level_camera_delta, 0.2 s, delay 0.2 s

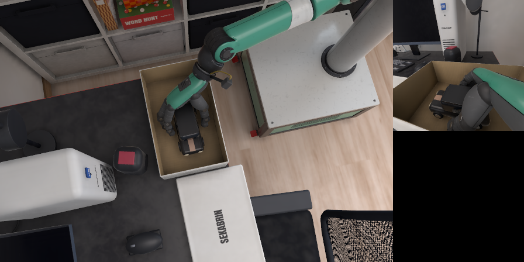R -28 1069 230, 12 82 -56, -98 0 -21, 82, tips 22 7 153, 30 108 155, 6 111 155. Camera 1840, 0 98 19, 100 0 0

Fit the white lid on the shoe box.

R500484500500500500499t499500500i500500500m500498500
